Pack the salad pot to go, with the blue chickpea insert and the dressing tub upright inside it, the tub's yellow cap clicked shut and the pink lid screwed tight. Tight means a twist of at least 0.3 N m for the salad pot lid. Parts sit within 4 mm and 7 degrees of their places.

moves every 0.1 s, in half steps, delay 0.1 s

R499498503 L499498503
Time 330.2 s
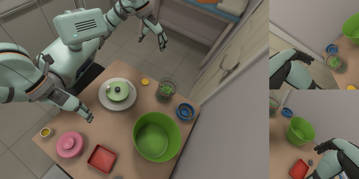C559 R465605289500600500591500459081t513490603i518589604m503590605e375591295 L526598362500600500409500542081t513510603i518411604m503410605e514584440

L499500503
R499500503e500490494 Le504496501
Re497478491 L501498502e506488504
R499498503e494468489 L499498503e505482507
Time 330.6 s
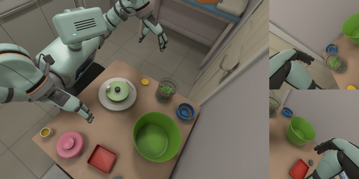C559 R466606289500600500591500459081t513490603i518589604m503590605e375590295 L526598362500600500409500542081t513510603i518411604m503410605e514584440

Re494464489 Le505480507
Re493462488 Le505478507
R498500501e493460488 Le505476507
Re494460489 L501500502e503476508
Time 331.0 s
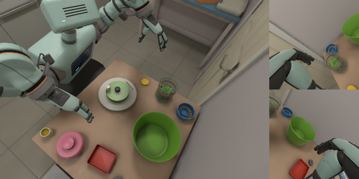C559 R465606290500600500591500459081t513490603i518589604m503590605e373583293 L526598362500600501409500542081t513510603i518411604m503410605e514578442

R499498503e497464491 L499498503e502478506
R499496503e499470492 Le501484504
Re500478494 L499496503e501488502
R499496503 Le501492502
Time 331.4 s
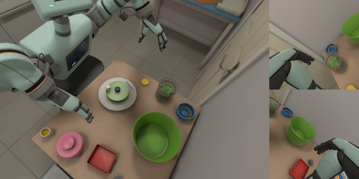C559 R465606289500600500591500459081t513490603i518589604m503590605e371575292 L526598362500600501409500542081t513510603i518411604m503410605e514573444

hold
hold
hold
hold
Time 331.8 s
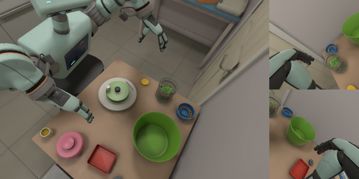C559 R465606289500600500591500459081t513490603i518589604m503590605e371573291 L526598362500600501409500542081t513510603i518411604m503410605e514572444

hold
B500502498
B498509489
B496521475
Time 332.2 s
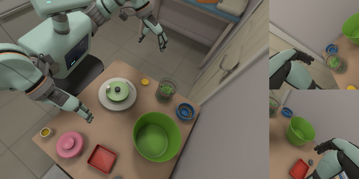C559 R465606289500600500591500458081t513490603i518589604m503590605e370573292 L526598361500600501409500542081t513510603i518411604m503410605e514572444

B494534460
B493545448
B492553439
B492558432
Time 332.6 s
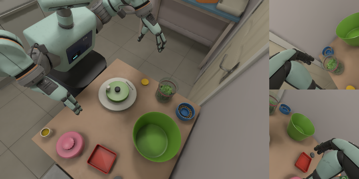C559 R454605299501600500585500447081t513490603i518589604m503590605e363573310 L525598362500600500416500554081t513510603i518411604m503410605e523572446

B492560429
B492559430
B492556433
B493551440
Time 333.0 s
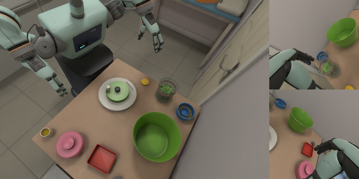C559 R441605316500600500571500430081t513490603i518589604m503590605e353573346 L523598362500600500429500571081t513510603i518411604m503410605e538572444

B493543450
B495531463
B497519477
B499509490
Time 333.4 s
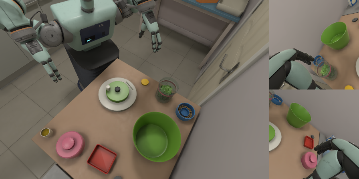C559 R435605329500600499561499421081t513490603i518589604m503590605e352573373 L523598364500600500440500580081t513510603i518411604m503410605e550572441

B500509490
B500519478
B501532462
B502544449
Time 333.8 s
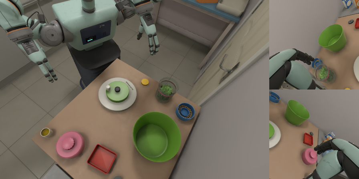C559 R431606331501600500556500417081t513490603i518589604m503590605e352573381 L520598360501600501444500583081t513510603i518411604m503410605e554572439

B503553440
B504559433
B504560431
B504558432
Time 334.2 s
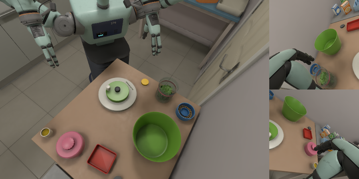C559 R431605348500600500540500408081t513490603i518589604m503590605e360573409 L525598360500600500461500592081t513510603i518411604m503410605e569572430

B504554438
B503546447
B502536459
B501523473
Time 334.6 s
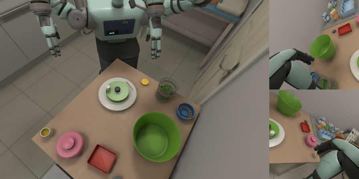C559 R432605362500600500522500403081t513490603i518589604m503590605e373573436 L526598357500600500478500598081t513510603i518411604m503410605e582572417

B500510488
hold
hold
hold
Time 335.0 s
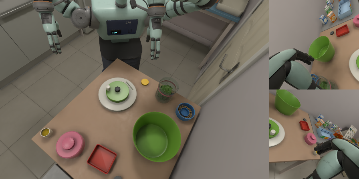C559 R431605364500600500519500402081t513490603i518589604m503590605e378573442 L525598356501600500482500598081t513510603i518411604m503410605e585572413

hold
hold
hold
hold
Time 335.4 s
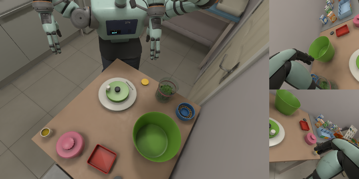C559 R431605364500600500519500402081t513490603i518589604m503590605e378573442 L525598356500600500482500598081t513510603i518411604m503410605e585572414

hold
Lt500501500i500499500
Lt500505498i500494497m500497498
Lt498512493i500486492m500490494
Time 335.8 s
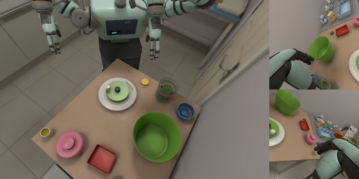C559 R431605364500600500519500402081t513490603i518589604m503590605e378573442 L525598356501600500482500598081t513511603i518411604m503410605e585572414

Lt499516490i500481488m500486492
Lt500516488i500484488m500486490
Li500489491m500490493
Li500494493m500492493
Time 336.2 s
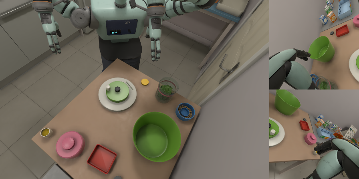C559 R431605364500600500519500402081t513490603i518589604m503590605e378573442 L525598356500600500482500598081t512526594i518395596m503398597e585572414

Li500497496
hold
R503498503500496500500 L509498497500502500500
R506502506500486500500e476524475 L525498487500508500500
